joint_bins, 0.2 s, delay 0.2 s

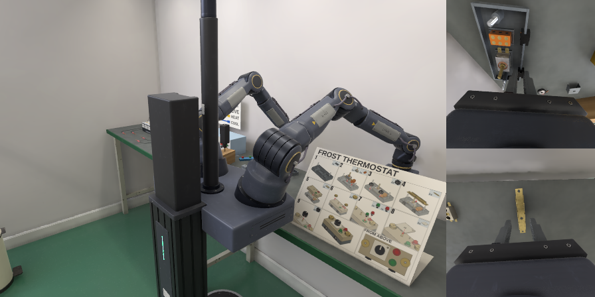R joints -9 75 -62 59 45 62 -41, 607 -355 67, 0 0 -100, 6 -100 0, 40. L joints -4 65 -5 76 -53 45 -71, 596 230 32, 13 32 -94, -93 37 0, 12. Torso joints 583. Base. Camera -571 -732 612, 60 74 -31, 77 -63 0

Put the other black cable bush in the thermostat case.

128 128 128 128 128 128 128 92 128 129 128 128 128 127 129 20 128 128 128 128
